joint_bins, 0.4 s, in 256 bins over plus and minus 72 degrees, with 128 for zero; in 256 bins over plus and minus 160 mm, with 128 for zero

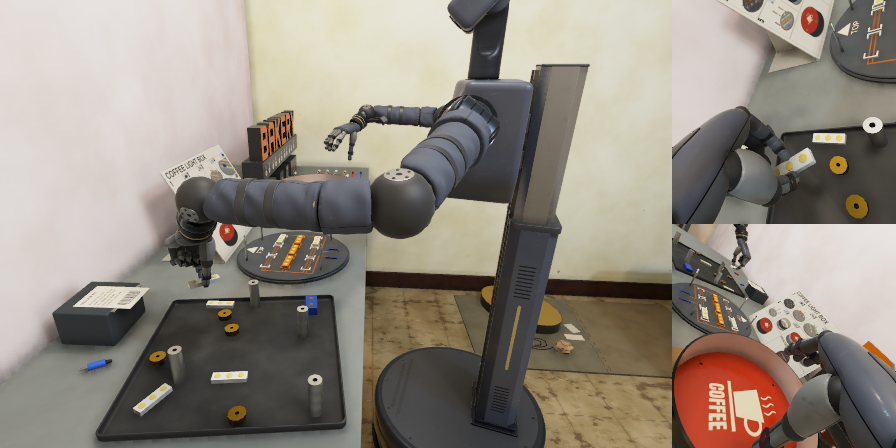R joints 52 73 -51 83 139 -67 -76, 524 -345 208, 15 41 -90, 30 85 44, 96, tips 15 -12 123, 21 106 124, 4 106 125, -13 107 122, -28 104 102. L joints 36 77 -38 80 106 -58 -45, 521 501 120, 2 0 -100, -82 58 -2, 5, tips 15 -33 124, 16 -61 125, 6 -44 67, -9 -40 59, -21 -40 53. Torso joints 652. Base. Camera 44 1044 504, 32 -87 -37, -94 -34 0

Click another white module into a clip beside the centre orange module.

128 128 128 128 128 128 128 255 128 128 128 128 128 128 128 128 128 128 128 128 128 128 128 124 136 122 175 82 147 210 0 128 128 128 128 128 128 128 128 125 127 127 128 128 127 127 128 128 128 128
